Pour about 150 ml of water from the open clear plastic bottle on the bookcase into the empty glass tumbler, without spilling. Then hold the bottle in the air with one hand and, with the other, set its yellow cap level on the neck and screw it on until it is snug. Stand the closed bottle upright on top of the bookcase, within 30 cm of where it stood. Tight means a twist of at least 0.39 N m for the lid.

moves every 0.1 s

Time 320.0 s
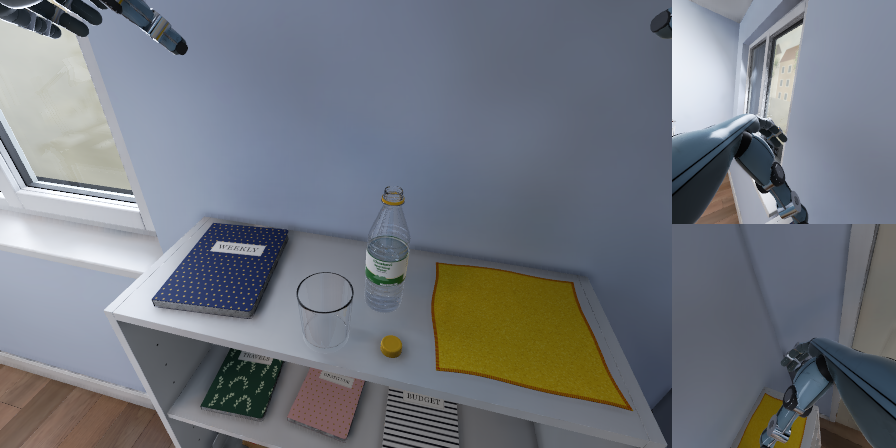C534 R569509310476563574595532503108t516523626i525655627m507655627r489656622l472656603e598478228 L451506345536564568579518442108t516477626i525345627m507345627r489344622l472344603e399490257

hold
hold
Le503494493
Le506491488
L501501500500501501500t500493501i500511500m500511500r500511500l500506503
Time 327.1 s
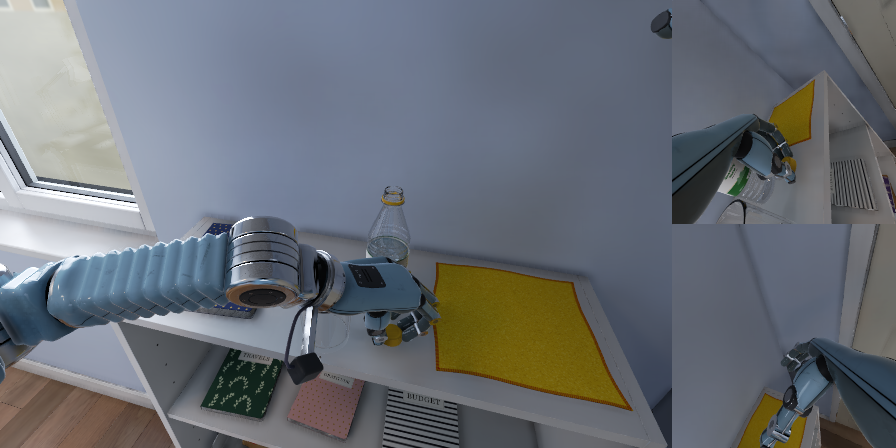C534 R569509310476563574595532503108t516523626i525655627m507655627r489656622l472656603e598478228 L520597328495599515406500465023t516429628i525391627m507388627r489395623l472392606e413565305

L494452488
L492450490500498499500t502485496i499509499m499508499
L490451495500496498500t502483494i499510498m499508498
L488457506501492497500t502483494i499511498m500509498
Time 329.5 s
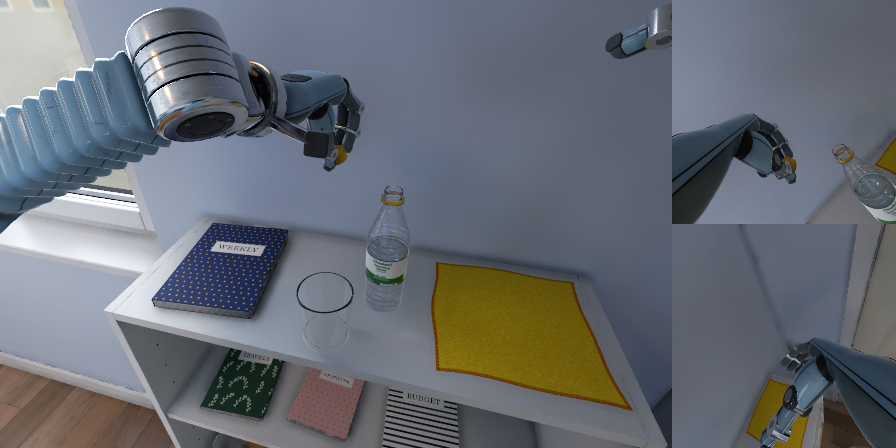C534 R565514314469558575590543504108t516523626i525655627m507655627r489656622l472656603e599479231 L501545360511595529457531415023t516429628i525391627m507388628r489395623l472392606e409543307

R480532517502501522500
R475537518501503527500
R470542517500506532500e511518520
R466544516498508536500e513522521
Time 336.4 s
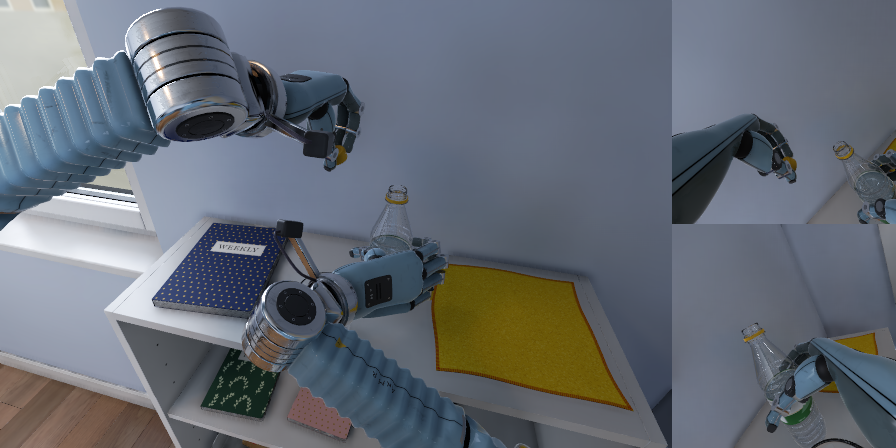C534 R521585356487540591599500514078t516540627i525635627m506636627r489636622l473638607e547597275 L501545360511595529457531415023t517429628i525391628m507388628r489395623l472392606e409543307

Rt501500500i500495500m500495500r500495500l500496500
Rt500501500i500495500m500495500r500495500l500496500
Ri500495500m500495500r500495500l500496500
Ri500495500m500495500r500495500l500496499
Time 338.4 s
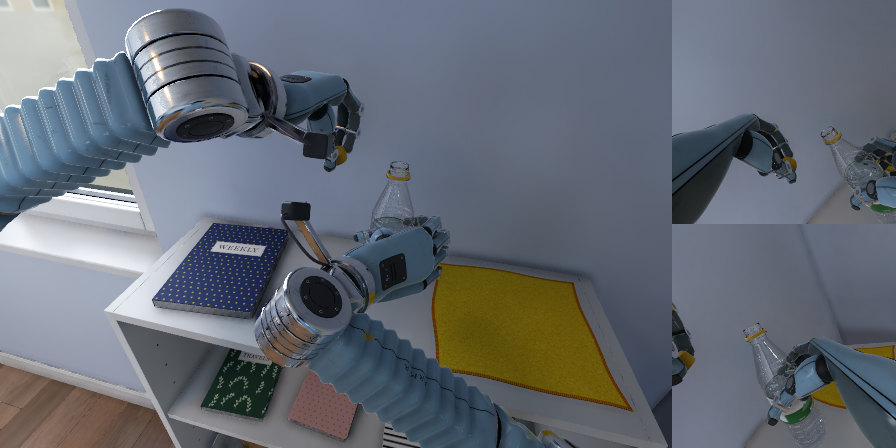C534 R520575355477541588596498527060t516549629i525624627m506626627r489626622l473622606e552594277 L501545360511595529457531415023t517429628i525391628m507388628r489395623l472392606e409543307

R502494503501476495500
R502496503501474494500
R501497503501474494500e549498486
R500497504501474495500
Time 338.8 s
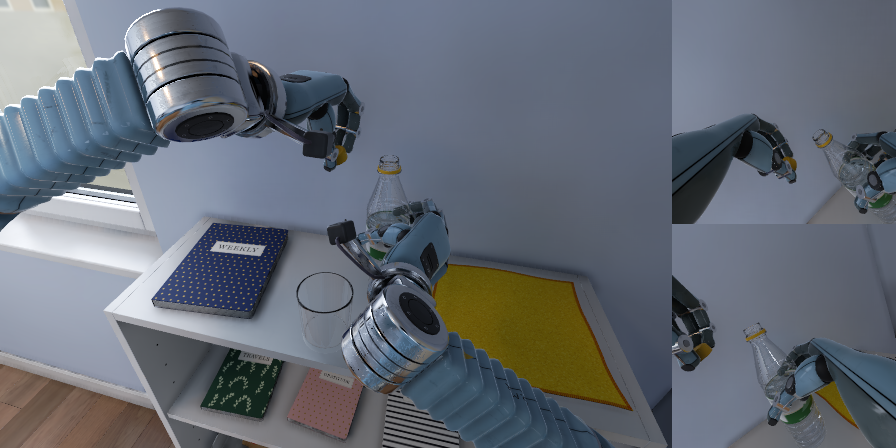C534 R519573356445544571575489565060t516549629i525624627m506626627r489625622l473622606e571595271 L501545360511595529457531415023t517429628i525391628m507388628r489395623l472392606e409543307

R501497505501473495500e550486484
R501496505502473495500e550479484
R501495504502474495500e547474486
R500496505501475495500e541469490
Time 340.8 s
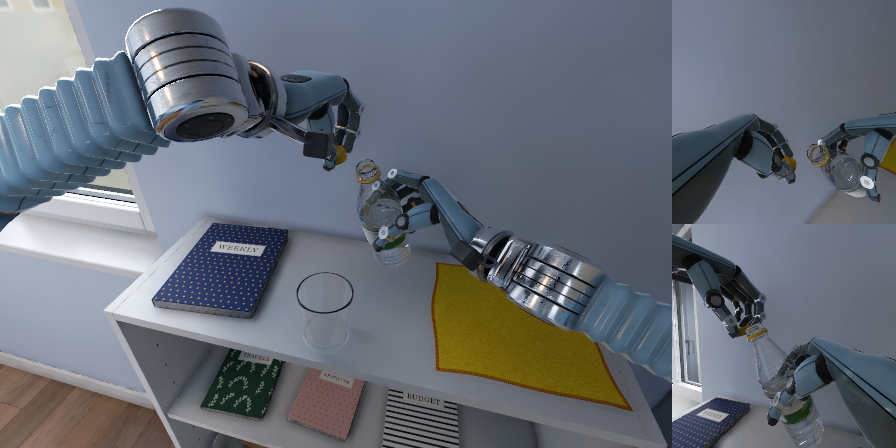C534 R518572359428564526499461592060t516549629i525624627m506626627r489625622l473622606e607569262 L501545360511595529457531415023t515428628i525391628m507387628r489395623l472392606e409543307

R499506497516500486500
R498509497517500485500e496517494
R497511496517500485500
R496513495516499485500
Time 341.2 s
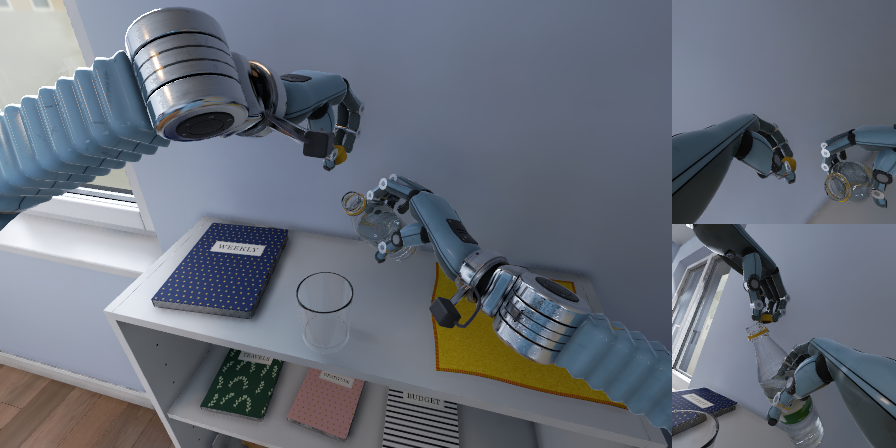C534 R517577359443570544487440579060t516549629i525624627m506626627r489625622l473622606e605577260 L501545360511595529457531415023t515428628i525391628m507387628r489395623l472392606e409543307

R496513495515500485500
R496512496514500486500
R497511496513500488500
R498509496511500490500
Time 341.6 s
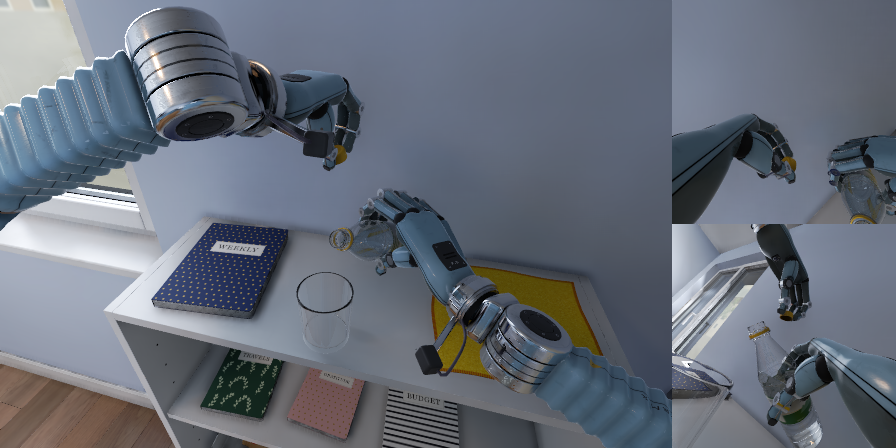C534 R517583358458569558474429565060t516549629i525624627m506626628r489625622l473622606e601586256 L501545360511595529457531415023t515428628i525391628m507387628r489395623l472392606e409543307

R498507497508500492500
R499504498506500495500
hold
hold
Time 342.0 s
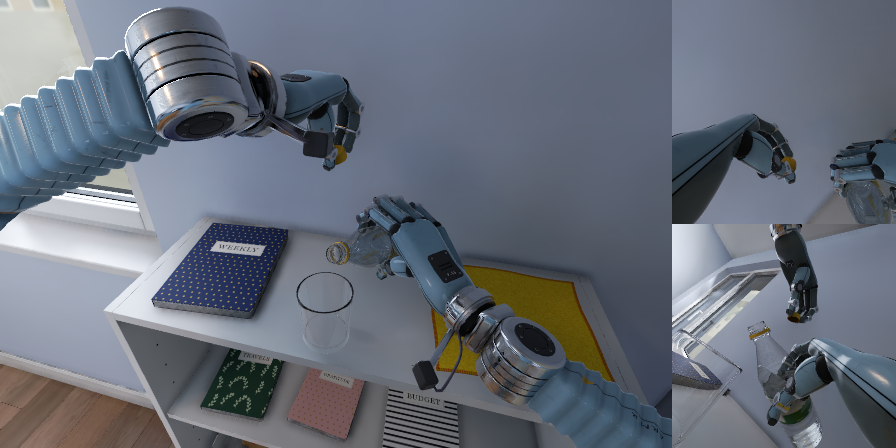C534 R516584358462568563469426560060t516549629i525624627m506626628r489625622l473622606e599590254 L501545360511595529457531415023t515428628i525391628m507387628r489395623l472392606e409543307

R500499499500500499500 Lt502488496
hold
hold
hold
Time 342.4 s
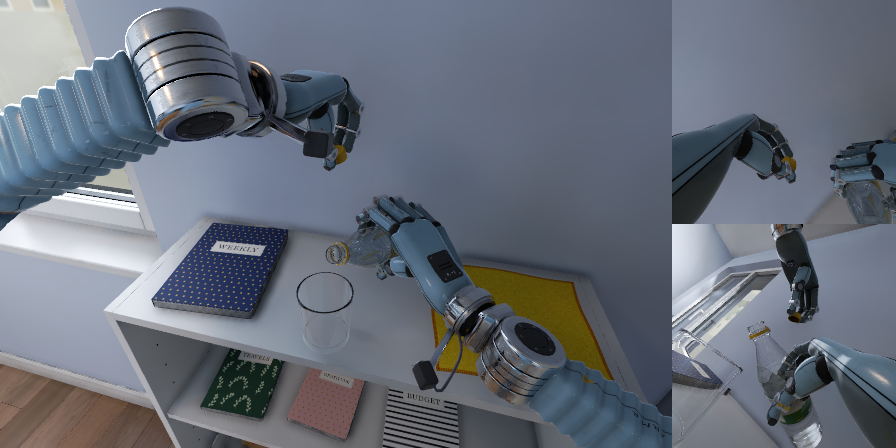C534 R516584357463568563469427560060t516549629i525624627m506626628r489625622l473622606e599590254 L501545360511595529457531415023t516428628i525391628m507387628r489395623l472392606e409543307

hold
R500498499
hold
hold
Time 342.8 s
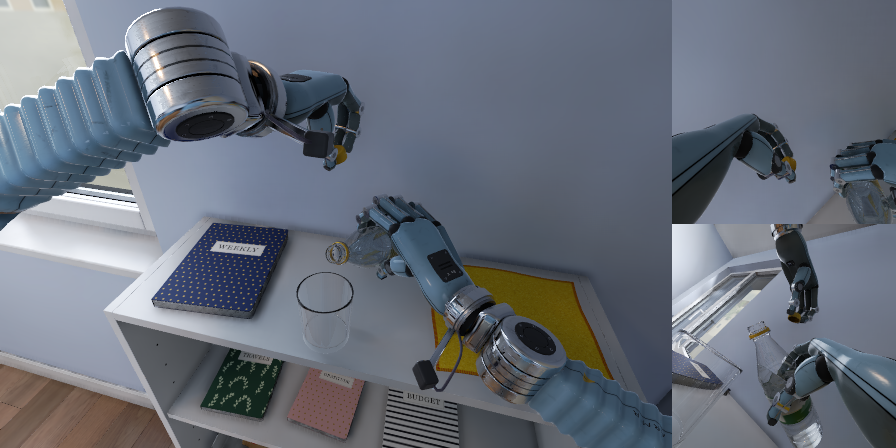C534 R516584357463568563469427560060t516549629i525624627m506626628r489625622l473622606e599590254 L501545360511595529457531415023t516428628i525391628m507387628r489395623l472392606e409543307

hold
R500498499503501498500
R500499499505502495500
R500500500508501492500
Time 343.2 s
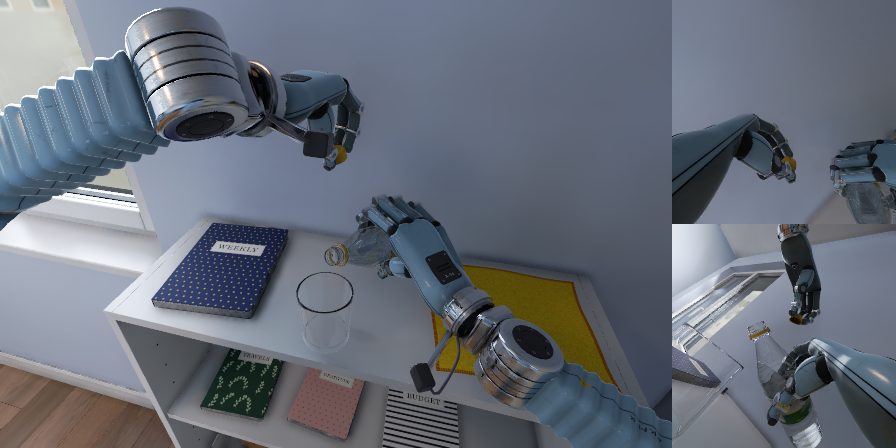C534 R516584358467566567466425557060t516549629i525624627m506626628r489624622l473622606e598591253 L501545360511595529457531415023t516428628i525391628m507387628r489395623l472392606e409543307

R500499500510500491500
R501497500510500491500
R501494500509500491500t500516500l500499500
R500494499508500492500
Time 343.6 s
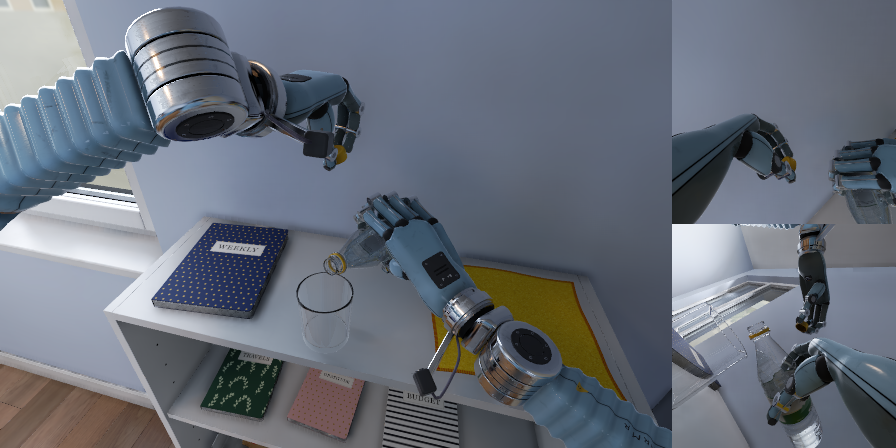C534 R517583358475561575456423547060t516549629i525624627m506626628r489624622l473622606e597593252 L501545360511595529457531415023t516428628i525391628m507387628r489395623l472392606e409543307

R500495499506500495500
R500497499503500497500
hold
R500498500
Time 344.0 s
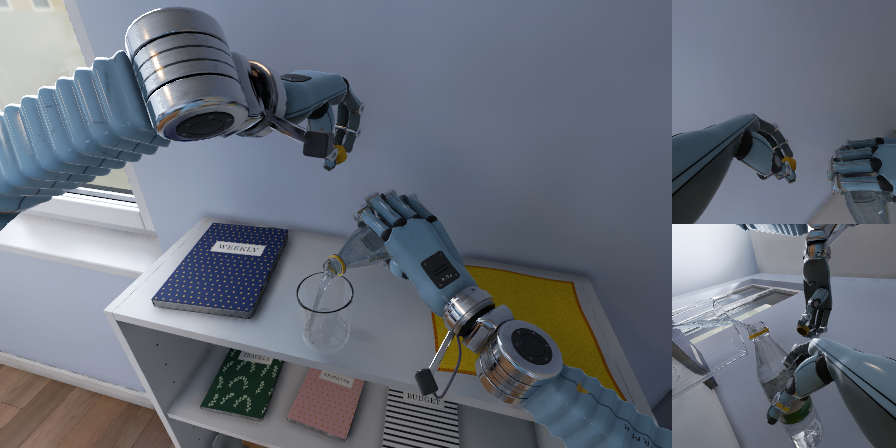C534 R517582358478558578452423543059t516550629i525624627m506626628r489625622l473621606e596594252 L501545360511595529457531415023t516428628i525391628m507387628r489395623l472392606e409543307

R500498499501500500500
hold
hold
hold
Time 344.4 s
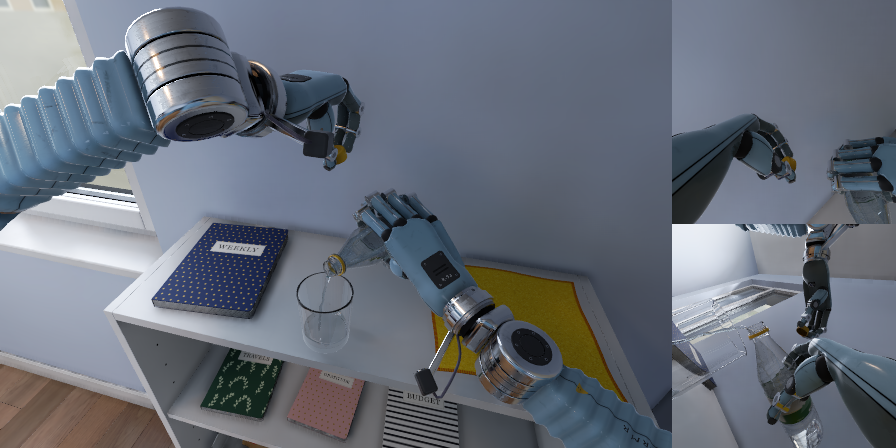C534 R517581358478557579452423543059t516550629i525624627m506626628r489625622l473621606e596594252 L501545360511595529457531415023t516428628i525391628m507387628r489395623l472392606e409543307

R500499500501500499500
hold
R500498499
hold
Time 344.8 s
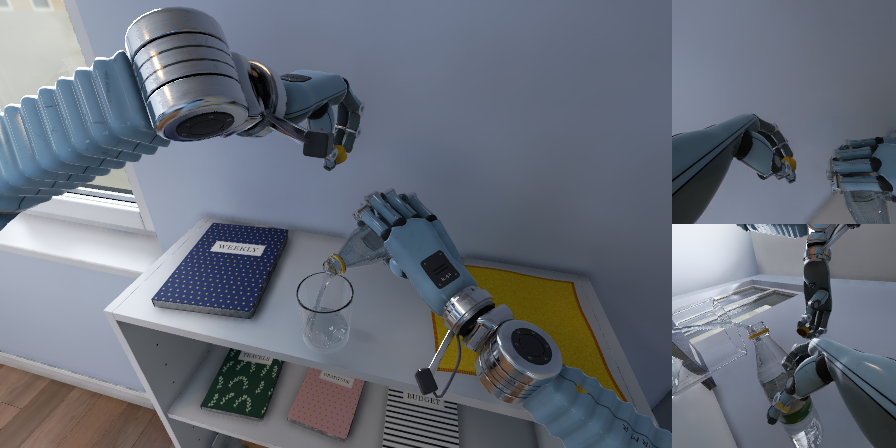C534 R517581359479557579452423542059t516550629i525624627m506626628r489625622l473621606e596594252 L501545360511595529457531415023t516428628i525391628m507387628r489395623l472392606e409543307

hold
hold
hold
hold
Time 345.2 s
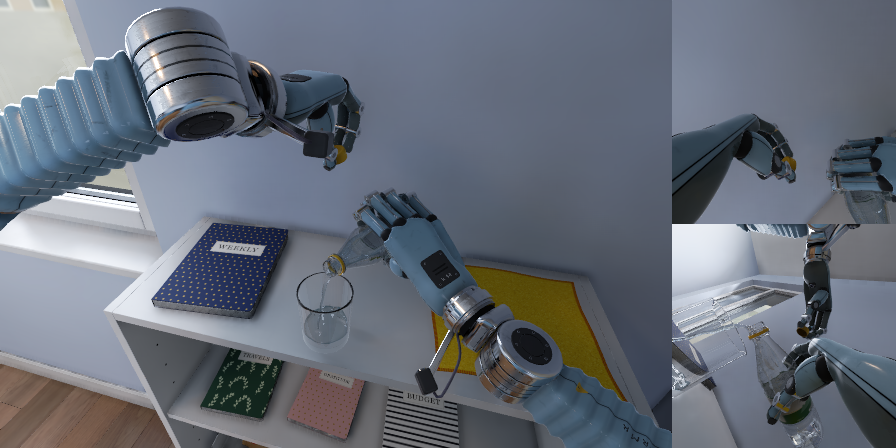C534 R517581359479557579452423542059t516550629i525624627m506626628r489625622l473621606e596594252 L501545360511595529457531415023t516428628i525391628m507387628r489395623l472392606e409543307

hold
R500498499501500499500
hold
R500498499501500499500
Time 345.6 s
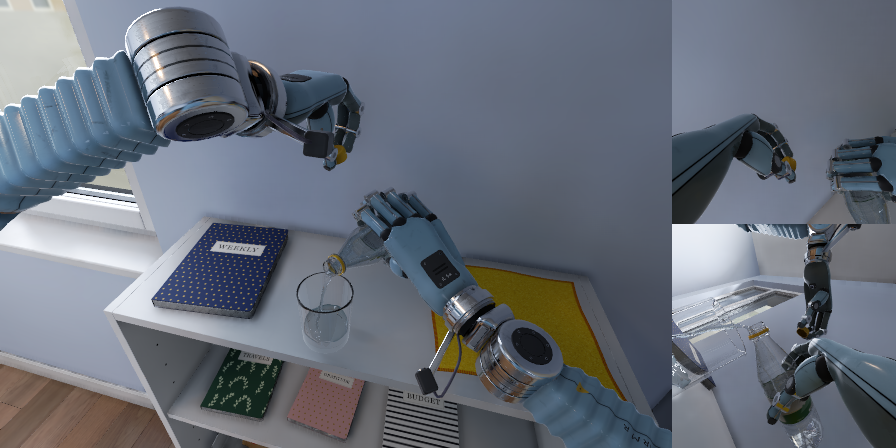C534 R517581358479557580451423542059t516550629i525624627m506626628r489625622l473621606e596594252 L501545360511595529457531415023t516428628i525391628m507387628r489395623l472392606e409543307

hold
hold
R500498499501500499500
hold
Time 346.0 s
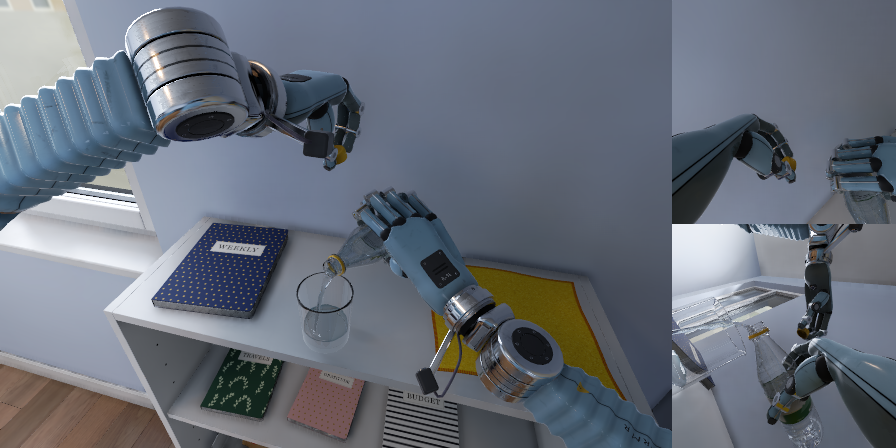C534 R517581358480556580450423541059t516550629i525624627m506626628r489625622l473621606e596594252 L501545360511595529457531415023t516428628i525391628m507387628r489395623l472392606e409543307

hold
hold
Lt503488497
hold
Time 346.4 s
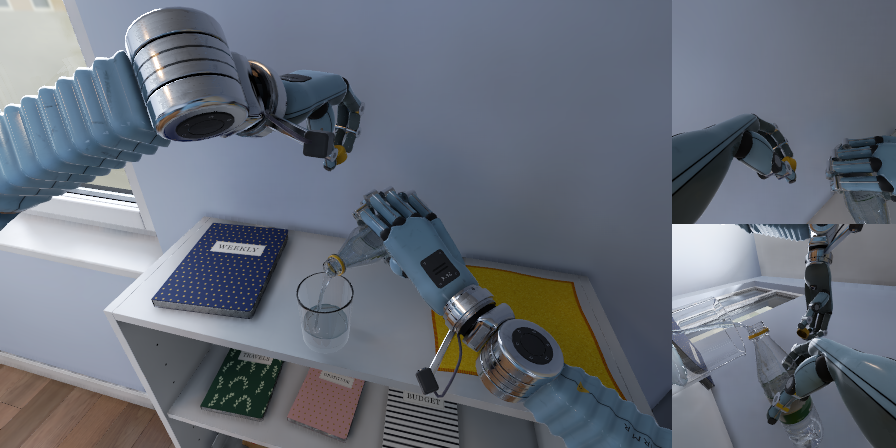C534 R517581358480556580450423541059t516550629i525624627m506626628r489625622l473621606e596594252 L501545360511595529457531415023t517429628i525391628m507387628r489395623l472392606e409543307

hold
R500498500501500499500
R500498499502500499500
R500498499502500499500
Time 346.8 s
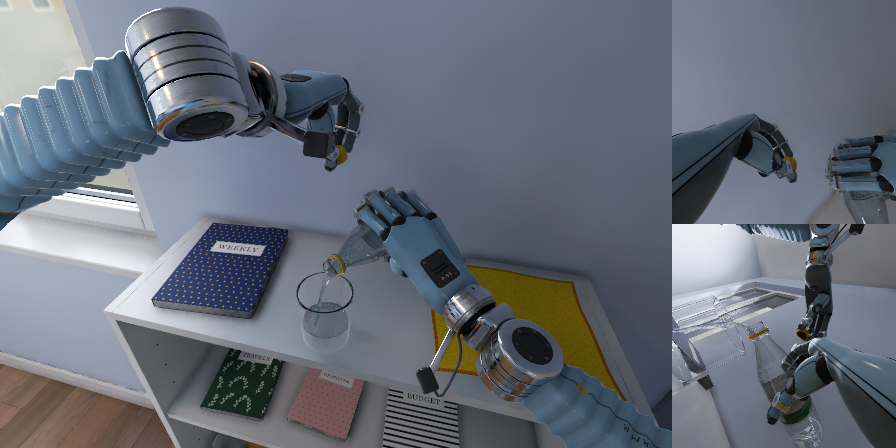C534 R517580358480555581449423539059t516550629i525624627m506626628r489625622l473621606e596594252 L501545360511595529457531415023t518428628i525391628m507388628r489395623l472392606e409543307

hold
R499498499500500499500
hold
hold
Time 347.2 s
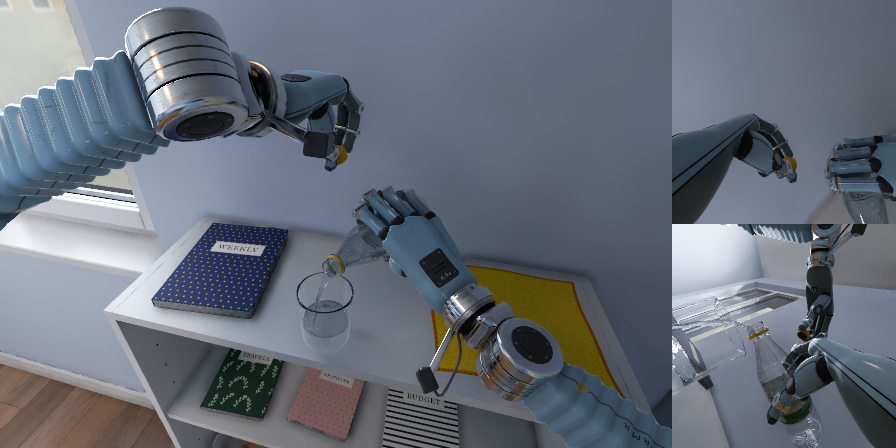C534 R517580358481555581449424539059t516550629i525624627m506626628r489625622l473621606e596593252 L501545360511595529457531415023t518428628i525391628m507388628r489395623l472392606e409543307

R501499499501500500500
hold
Lt500488496
hold
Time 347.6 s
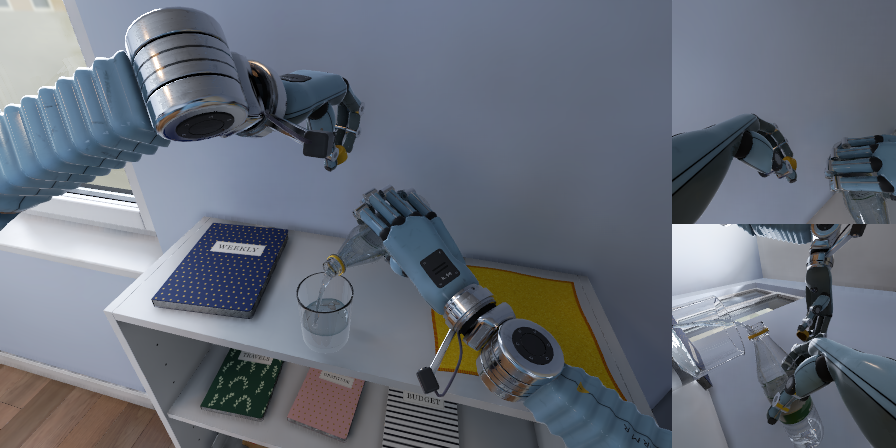C534 R517580358481554582449423539059t516550629i525624627m506626628r489625622l473621606e596594252 L501545360511595529457531415023t517428628i525391628m507387628r489395623l472392606e409543307

hold
R499499500500500499500
R499498499501500499500
R500498499
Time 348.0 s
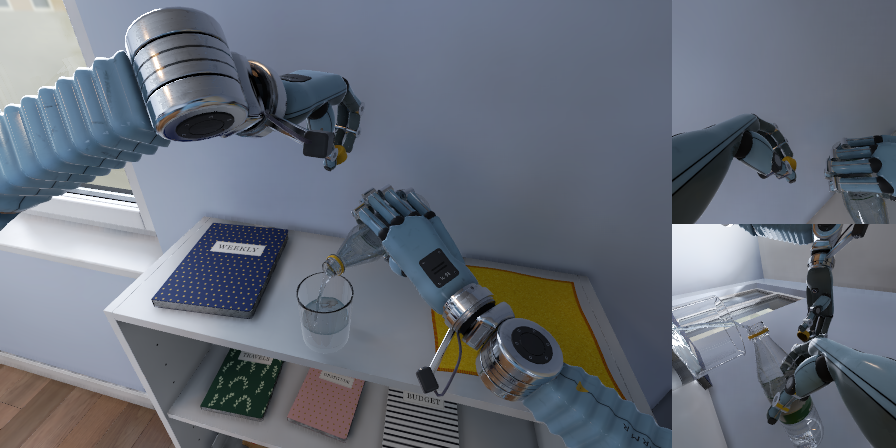C534 R517579358481554582448424538059t516550629i525624627m506626628r489625622l473621606e596594252 L501545360511595529457531415023t517428628i525391628m507387628r489395623l472392606e409543307

hold
hold
hold
hold
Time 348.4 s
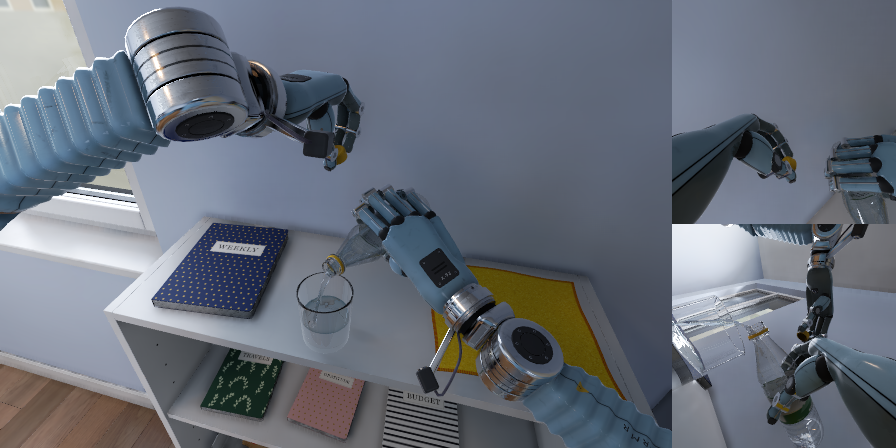C534 R517579358481554582448424538059t516550629i525624627m506626628r489625622l473621606e596594252 L501545360511595529457531415023t517428628i525391628m507387628r489395623l472392606e409543307

hold
hold
hold
hold
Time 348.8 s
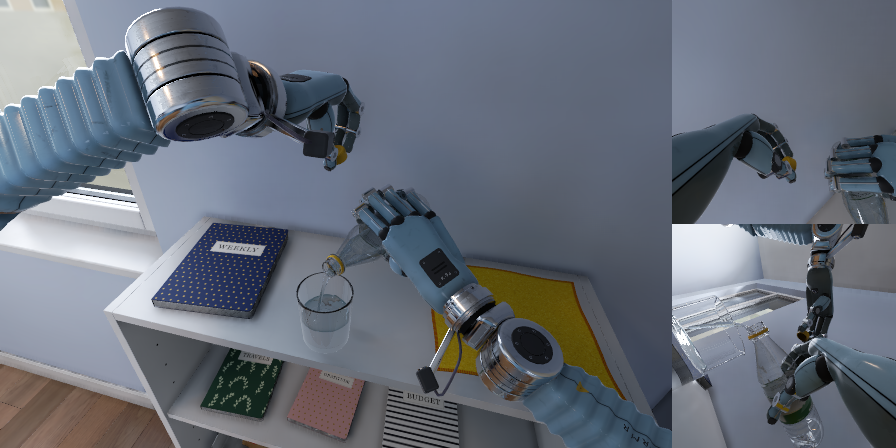C534 R517579358481554582448424538059t516550629i525624627m506626628r489625622l473621606e596594252 L501545360511595529457531415023t517428628i525391628m507387628r489395623l472392606e409543307

hold
hold
hold
R500499500498500502500
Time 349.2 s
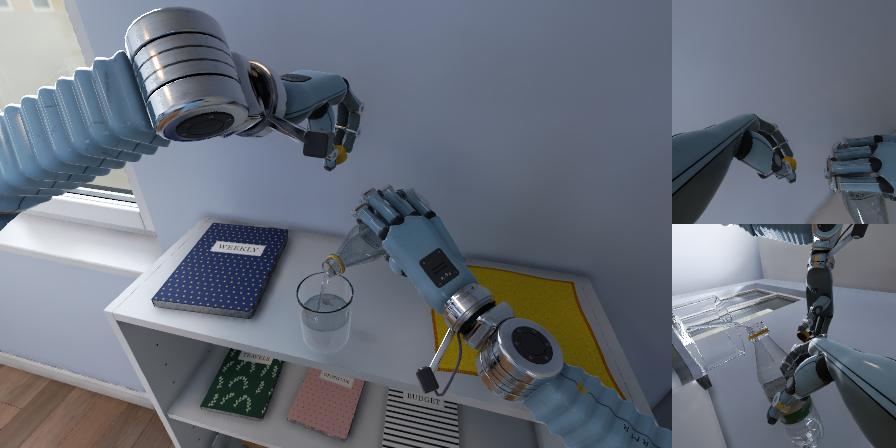C534 R517579358481554582448423538059t516550629i525624627m506626628r489625622l473621606e596594252 L501545360511595529457531415023t517428628i525391628m507387628r489395623l472392606e409543307

R500500500495500504500
R501501499492500507500
R501500499489500511500e507489505
R501501500485500514500 L500499499
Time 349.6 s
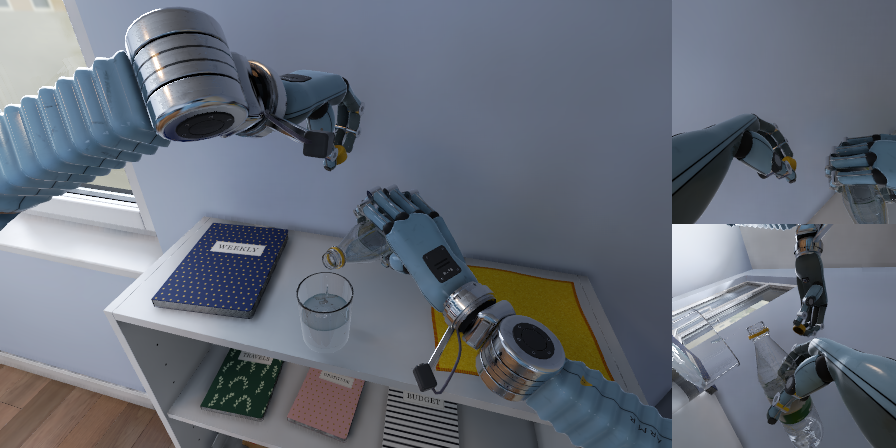C534 R517580358473562573459424550059t516550629i525624627m506626628r489625622l473621606e598591254 L501545360511595529457531415023t517428628i525391628m507387628r489395623l472392606e409543307

R501501501483500515500 L501497500499498500500
R501499501483500516500 L504492499498494501500
R503495502483500516500 L507487498497490502500
R505490503482500517500 L512482497495484503500t501487496i499508499
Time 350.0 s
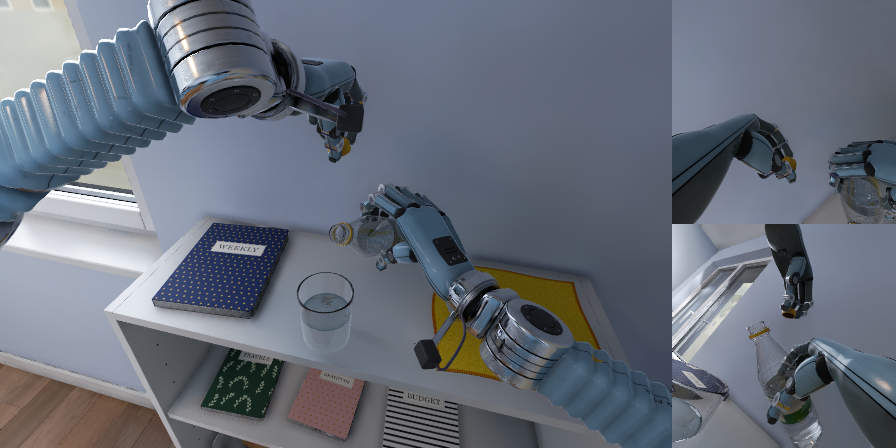C534 R517580358456571555478432570059t516550629i525624627m506626628r489625622l473621606e602585257 L502541360506596526467527409023t517428628i525391628m507387628r489395623l472392606e415540311

R505486503481500518500 L517480495493479504500t501485495i499509498m500508498
R505484503481501518500e509475510 L522485493493478504500t501483494i499511498m500509498e561463521
R505484502482503518500e506480508 L525490491493478505500t501482494e558455511
R504488500486507517500e500496504 L528494490493477505500e556441500
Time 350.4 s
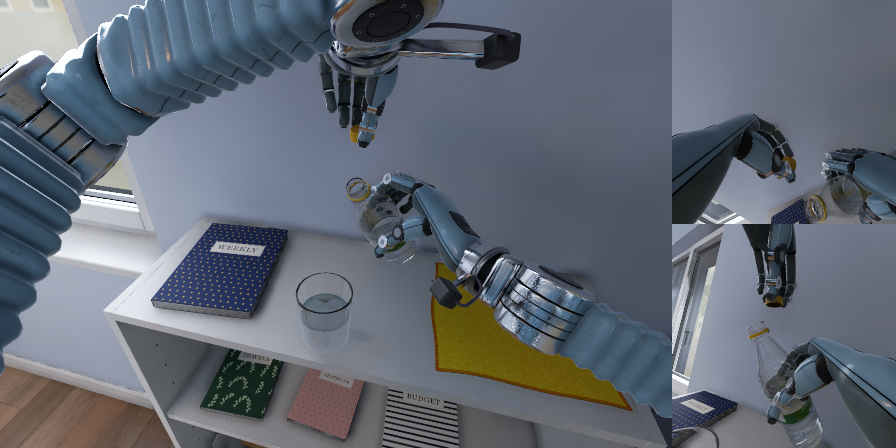C534 R518574359437568536498452587059t516550629i525624627m506626628r489625622l473621606e605575261 L512536356493599514499514401022t516427628i525391628m507387628r489395623l472392606e440524320

R503493497489511516500e492512501 L530497490493476505500e556433488
R503497494492516515500e481529499 L528498491494476504500e556442481
R503500493494521513500e471538500 L525500492495479503500e554458479
R502502493495523512500e464537502 L518503493496484503500e542476483
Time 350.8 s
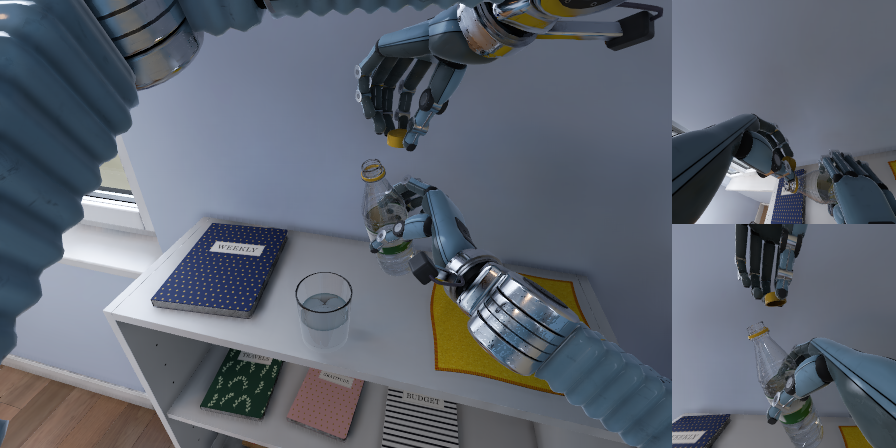C534 R519573357433558546532466589059t516550629i525624627m506626628r489625622l473621606e597585261 L523536352484599501533506406022t515427628i525391628m507387628r489395623l472392606e465500313

R501502493496523512500e461533504 L511506496497490502500e529489489
R502503492496524512500e457529506 L506510498499495500500e514496495
R503504490495524513500e455524507 L502511499500499500500e504499498
R503504489496521511500e460518506 L500508499e500498499
